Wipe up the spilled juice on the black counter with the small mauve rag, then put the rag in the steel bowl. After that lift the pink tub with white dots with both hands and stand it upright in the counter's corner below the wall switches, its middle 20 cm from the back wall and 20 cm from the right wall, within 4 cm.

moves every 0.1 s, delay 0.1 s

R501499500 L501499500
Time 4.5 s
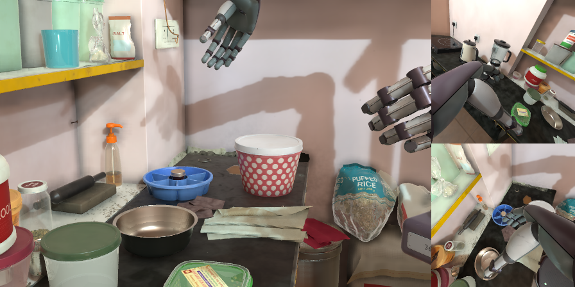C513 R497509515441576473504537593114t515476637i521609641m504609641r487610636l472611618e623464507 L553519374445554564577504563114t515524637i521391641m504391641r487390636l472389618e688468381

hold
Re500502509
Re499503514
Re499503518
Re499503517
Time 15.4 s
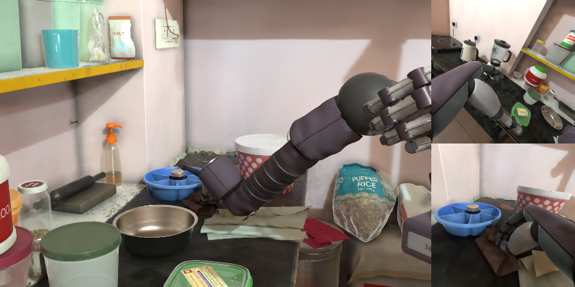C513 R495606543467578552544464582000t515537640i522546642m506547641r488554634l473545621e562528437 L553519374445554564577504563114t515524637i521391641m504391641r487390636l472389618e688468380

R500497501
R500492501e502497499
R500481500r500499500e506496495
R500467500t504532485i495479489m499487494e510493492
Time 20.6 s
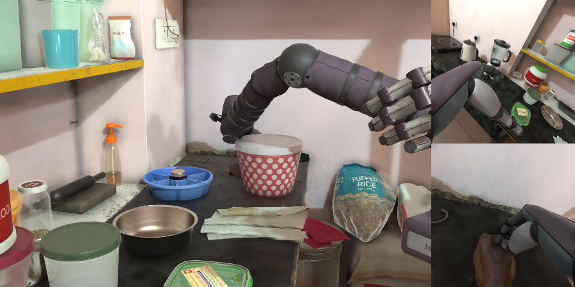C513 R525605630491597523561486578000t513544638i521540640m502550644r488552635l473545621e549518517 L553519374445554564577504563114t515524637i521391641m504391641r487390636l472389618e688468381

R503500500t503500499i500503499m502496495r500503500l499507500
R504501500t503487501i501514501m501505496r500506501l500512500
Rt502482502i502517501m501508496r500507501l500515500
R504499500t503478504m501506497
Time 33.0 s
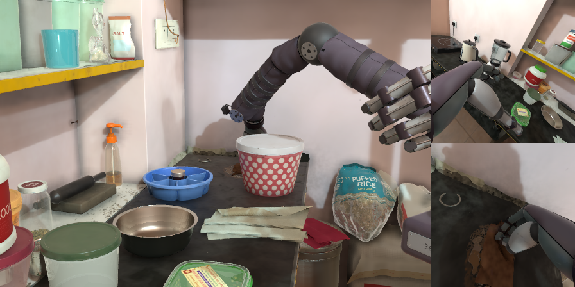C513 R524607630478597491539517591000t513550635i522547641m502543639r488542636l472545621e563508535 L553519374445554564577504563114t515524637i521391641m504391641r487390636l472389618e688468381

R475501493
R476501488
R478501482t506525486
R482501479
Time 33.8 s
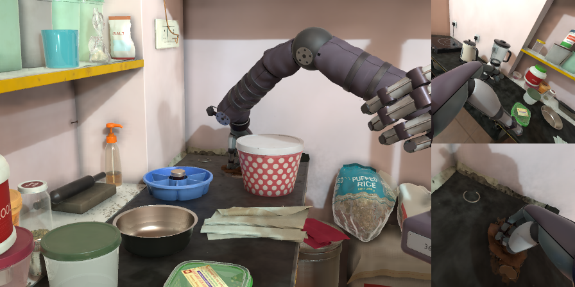C513 R514607621478597491538517591000t513551635i522547641m502543639r488542636l472545621e559508528 L553519374445554564577504563114t515524637i521391641m504391641r487390636l472389618e688468381

R517502482
R522501487
R526501495
R527501501m502491496
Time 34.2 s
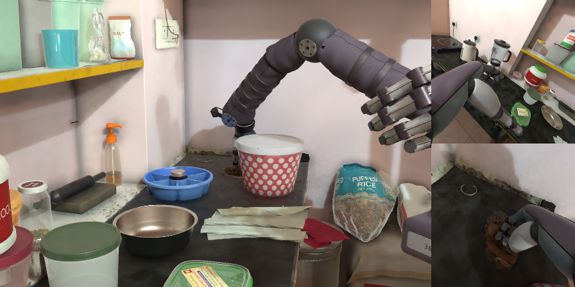C513 R519607616477597491538517591000t513551635i522547641m502543639r488542636l472545621e560504525 L553519374445554564577504563114t515524637i521391641m504391641r487390636l472389618e688468381

R527502508
R525501513
R521501518t506525486i496478489
R517501521
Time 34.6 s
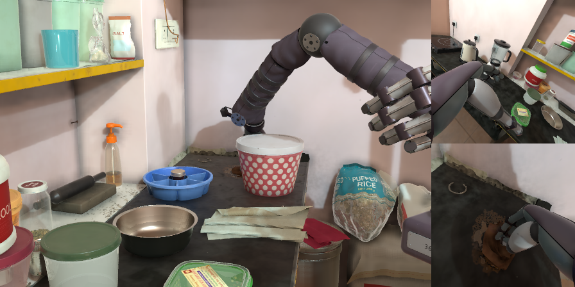C513 R526607619477597491539517591000t513551635i522547641m503542639r488542636l472545621e563502527 L553519374445554564577504563114t515524637i521391641m504391641r487390636l472389618e688468381

R510501523
R503500524t505517490m502494497
R495500522
R488500519
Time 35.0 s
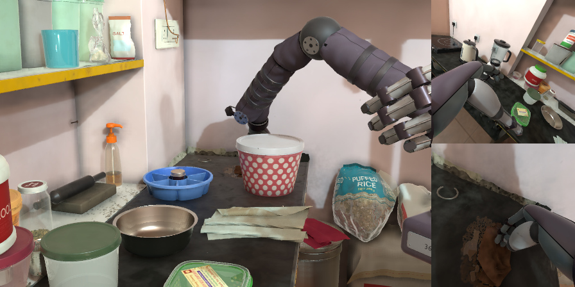C513 R528607626478597491539517591000t516560631i521538637m505537636r488540635l472545621e563505532 L553519374445554564577504563114t515524637i521391641m504391641r487390636l472389618e688468381

R482500514t503515491
R479501508
R478501500
R480501494
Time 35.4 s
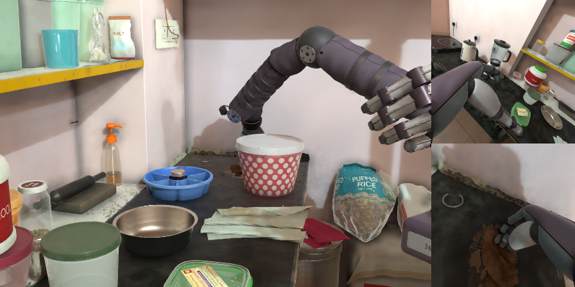C513 R522607630478597491539517591000t516560632i521538637m505536635r488540635l472545621e562510535 L553519374445554564577504563114t515524637i521391641m504391641r487390636l472389618e688468381

R489501488
R498501484
R507501483
R509501484
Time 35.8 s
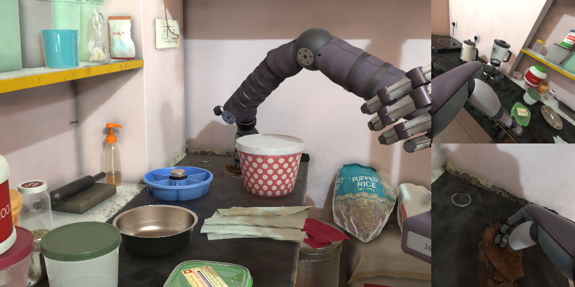C513 R520607627478597491538517591000t516560632i521538637m505536636r488540635l472545621e561509532 L553519374445554564577504563114t515524637i521391641m504391641r487390636l472389618e688468381

R508501489
hold
hold
hold
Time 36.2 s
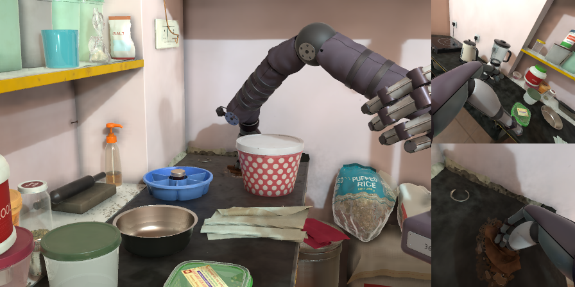C513 R521607624477597491539517591000t516560632i521538637m505536636r489540634l472545621e561507530 L553519374445554564577504563114t515524637i521391641m504391641r487390636l472389618e688468381

R502501498
hold
hold
R499501496
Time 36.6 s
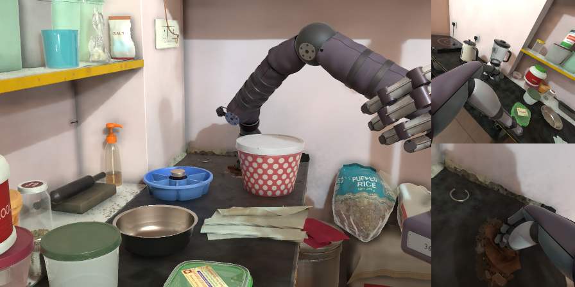C513 R521607624477597491539517591000t516560632i521538637m505536636r489540634l472545621e561507530 L553519374445554564577504563114t515524637i521391641m504391641r487390636l472389618e688468381

R496501494
R491501490
R486501487
R482501485
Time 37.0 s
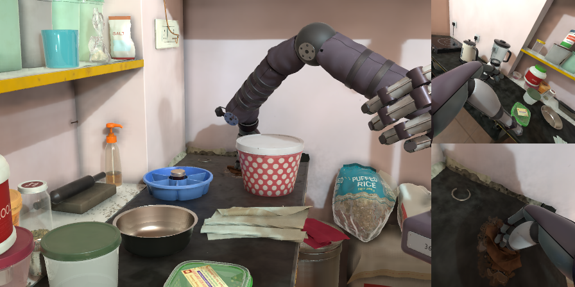C513 R519607623478597491539517591000t516560632i521538637m505536636r488540634l472545621e560507529 L553519374445554564577504563114t515524637i521391641m504391641r487390636l472389618e688468381

R481501485
R482501484500499501500
R484501484
R492501485
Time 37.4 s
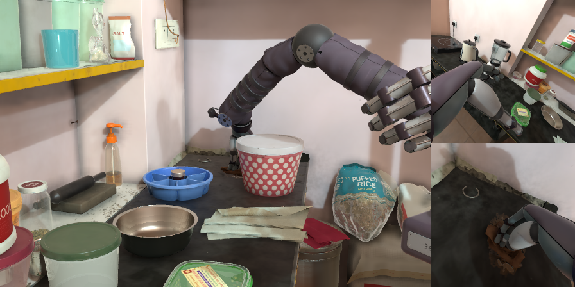C513 R514607618478597491538517591000t516560632i521538637m505536636r488540635l472545621e558508527 L553519374445554564577504563114t515524637i521391641m504391641r487390636l472389618e688468381

R501501486
R511501489
R518501492
R522500498
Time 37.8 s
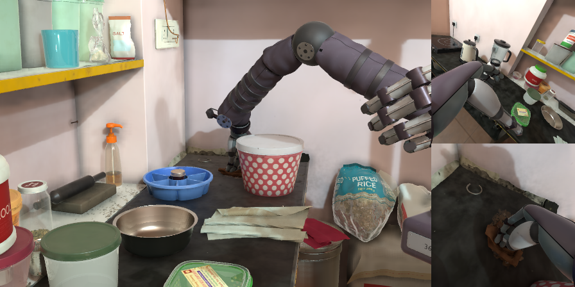C513 R515607615477597491538517591000t516560632i521538637m505536635r489539634l472545621e559506524 L553519374445554564577504563114t515524637i521391641m504391641r487390636l472389618e688468381

R524500503
R524500507
R523500511
R521500514
